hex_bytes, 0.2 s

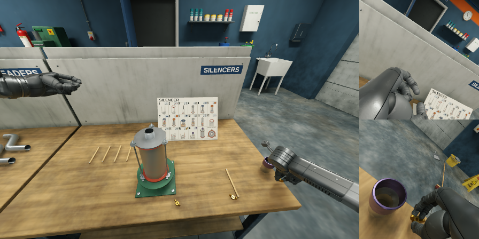R 494 585 342, 0 100 1, 99 0 14, 7, tips 15 37 124, 24 58 125, 6 59 125, -10 41 57, -21 41 52. L -360 157 453, 85 34 40, 42 0 -91, 7, tips 18 -31 107, 18 -63 108, 7 -44 74, -10 -40 66, -22 -39 59. Base. Head -5 31. Camera 627, 0 56 83, 100 0 0

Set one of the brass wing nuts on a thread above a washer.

82B6BD6C2801807682FFF800800800800800800800800800800800800800800800800800800800800800EC1800800800800800800800800800800800800800800800800800800800800
